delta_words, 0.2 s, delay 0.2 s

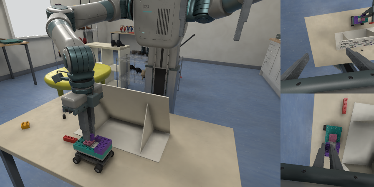R -164 368 451, 0 100 1, 41 -1 91, 15. L 182 34 465, 0 100 0, -92 0 39, 128. Base. Camera 1249, 1 42 91, 100 -3 0

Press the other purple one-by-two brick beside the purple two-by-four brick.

R right 5 down 15 near 6 tipnear 1 ccw 1 close 15 L left 1 away 1 tipaway 0 B500500500
